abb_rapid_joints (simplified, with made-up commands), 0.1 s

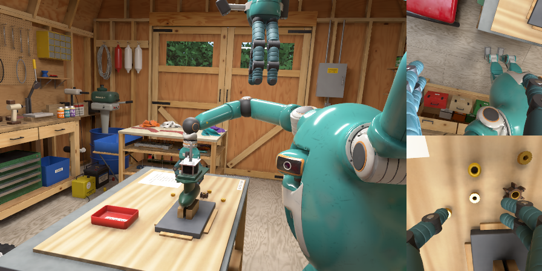R joints 84 78 -82 99 -85 73 50, 472 -336 80, 1 1 -100, -98 20 0, 69, tips 0 -43 145, 12 43 146, -12 43 146. L joints 11 143 30 88 -34 109 -64, 306 316 504, 0 0 -100, 0 -100 0, 126, tips 0 75 145, 12 -74 147, -12 -74 147. Torso joints 475. Base. Camera 384 862 485, 3 -98 -17, -100 -4 5
T_ROB_R: MoveAbsJ [83.8,77.6,-82.2,98.8,-85.2,73.3,50.2], v10, fine, tool0;
T_ROB_R: g_MoveTo 69.0;
T_ROB_R: Set_thumb [0.0,-43.4,145.3];
T_ROB_R: Set_index [11.5,42.6,146.0];
T_ROB_R: Set_middle [-11.5,42.7,146.3];
T_ROB_L: MoveAbsJ [10.7,143.5,29.6,87.6,-33.5,109.1,-63.7], v10, fine, tool0;
T_ROB_L: g_MoveTo 126.1;
T_ROB_L: Set_thumb [0.0,75.1,145.4];
T_ROB_L: Set_index [11.5,-74.1,146.5];
T_ROB_L: Set_middle [-11.5,-74.1,146.5];
Set_torso [474.6];
Set_base [0.0,0.0,0.0];

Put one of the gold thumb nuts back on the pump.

T_ROB_R: MoveAbsJ [81.4,76.4,-82.8,98.0,-87.3,70.6,50.5], v200, fine, tool0;
T_ROB_R: g_MoveTo 69.5;
T_ROB_R: Set_thumb [0.0,-43.6,145.3];
T_ROB_R: Set_index [11.5,43.2,146.0];
T_ROB_R: Set_middle [-11.5,43.2,146.3];
Set_base [0.0,-0.1,0.0];
